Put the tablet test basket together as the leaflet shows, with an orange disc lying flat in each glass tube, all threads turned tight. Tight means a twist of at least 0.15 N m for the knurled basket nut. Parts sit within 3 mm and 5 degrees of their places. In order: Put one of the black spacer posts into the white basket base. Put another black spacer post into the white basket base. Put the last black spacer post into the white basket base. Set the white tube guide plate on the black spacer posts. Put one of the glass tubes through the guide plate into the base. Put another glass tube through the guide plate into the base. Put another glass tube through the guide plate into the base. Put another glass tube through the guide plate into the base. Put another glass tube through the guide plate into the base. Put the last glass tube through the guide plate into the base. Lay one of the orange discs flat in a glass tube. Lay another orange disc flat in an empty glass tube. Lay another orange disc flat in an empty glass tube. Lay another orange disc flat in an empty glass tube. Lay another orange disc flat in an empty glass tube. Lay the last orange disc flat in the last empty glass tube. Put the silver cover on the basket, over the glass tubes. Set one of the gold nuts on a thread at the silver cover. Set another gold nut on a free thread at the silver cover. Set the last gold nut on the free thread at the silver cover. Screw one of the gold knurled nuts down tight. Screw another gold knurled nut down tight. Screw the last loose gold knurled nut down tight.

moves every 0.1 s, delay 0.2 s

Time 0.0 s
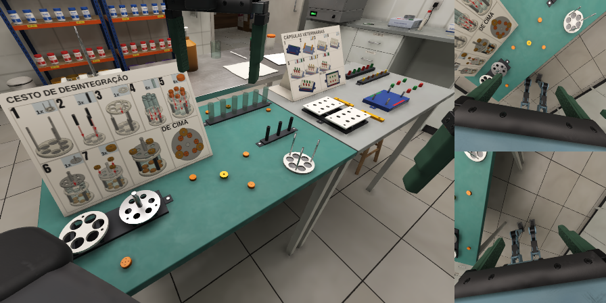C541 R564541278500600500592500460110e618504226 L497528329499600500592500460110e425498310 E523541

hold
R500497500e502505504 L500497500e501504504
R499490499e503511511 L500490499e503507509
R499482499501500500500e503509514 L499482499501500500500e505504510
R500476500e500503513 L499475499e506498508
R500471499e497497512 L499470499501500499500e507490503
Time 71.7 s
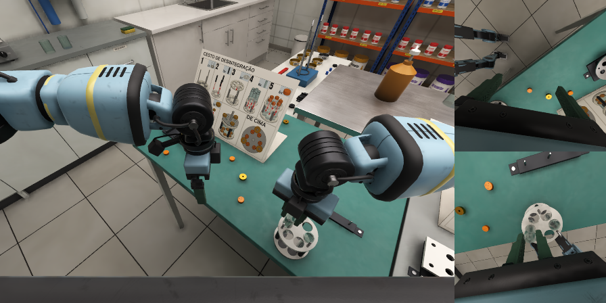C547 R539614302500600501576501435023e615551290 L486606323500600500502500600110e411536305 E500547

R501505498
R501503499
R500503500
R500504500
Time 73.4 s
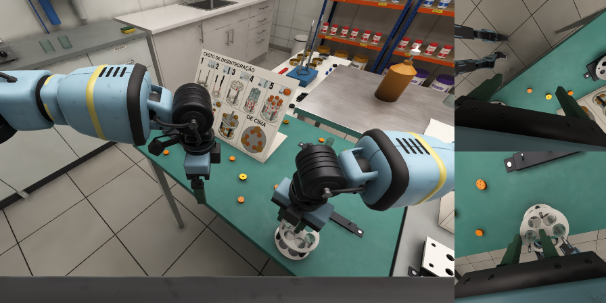C547 R539621301499600501576501435036e615555290 L486606323500600500502500600110e411536305 E500547

R500477500
R505471505e506481498
R515476511
R526484519
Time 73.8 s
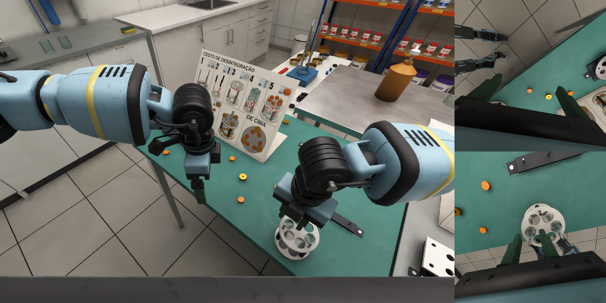C547 R539614302499600501576501435036e615553290 L486606323500600500502500600110e411536305 E500547

R534491526
R538496530
R539498530
R540499531
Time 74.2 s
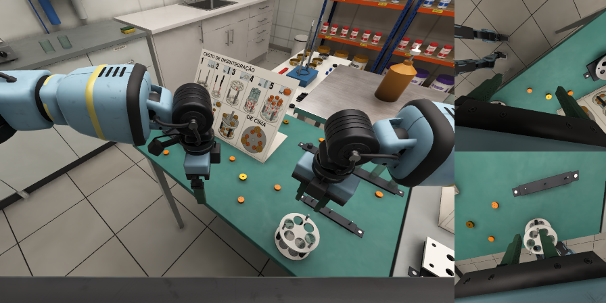C547 R552608311499600501576501435036e622547284 L486605323500600500502500600110e411536305 E500547

R540500530
R540501530
R540502530500500499500e505496493
R539503530
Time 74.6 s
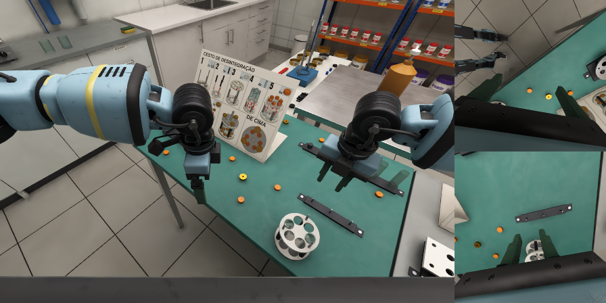C547 R569608324499600500576501435036e629547276 L486605323500600500502500600110e411536305 E500547

R539503530
R539505530
R539506530
R539507530500500499500
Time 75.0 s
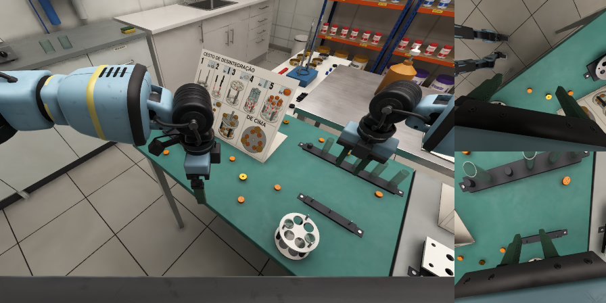C547 R587609337499600500576501435036e631547274 L486606323500600500502500600110e411536305 E500547

R539508530
R535508527
R530507523
R522505518
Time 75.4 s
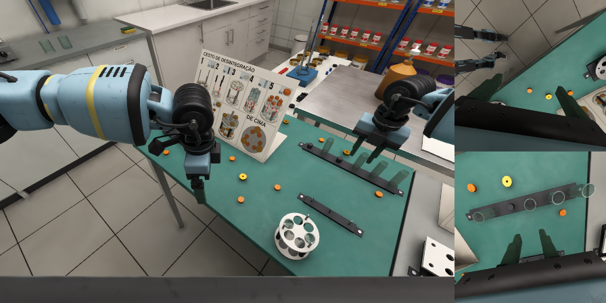C547 R604612350499600500576500435036e628548277 L486606323500600500502500600110e411536305 E500547

R513503511
R506502506
R504501503
R502501502
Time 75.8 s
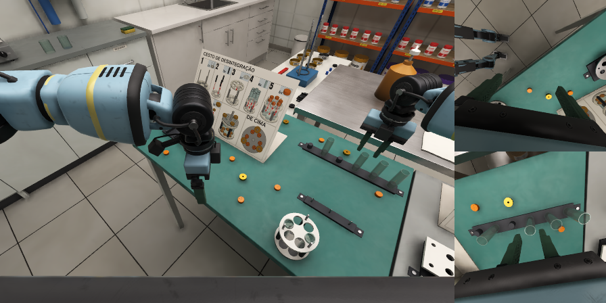C547 R613614357499600500576500435036e625550281 L486606323500600500502500600110e411536305 E500547

hold
hold
hold
hold
hold
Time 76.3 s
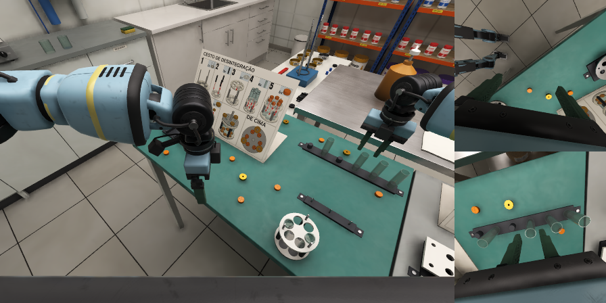C547 R613615357500600500576500435036e624550282 L486606323500600500502500600110e411536305 E500547

R500507500
R500513499
R500512499
R500506501
R500503500
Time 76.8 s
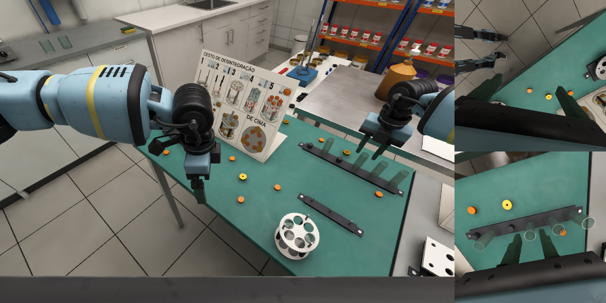C547 R613618357500600500576500435036e624551282 L486606323500600500502500600110e411536305 E500547

hold
hold
hold
R500500500500500500464
hold
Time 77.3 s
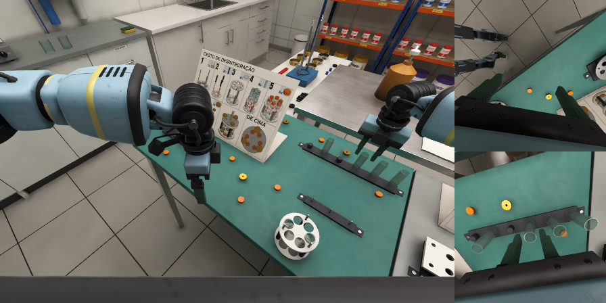C547 R613619357500600500576500435036e624552282 L486606323500600500502500600110e411536305 E500547

hold
hold
R500497500
R500491500
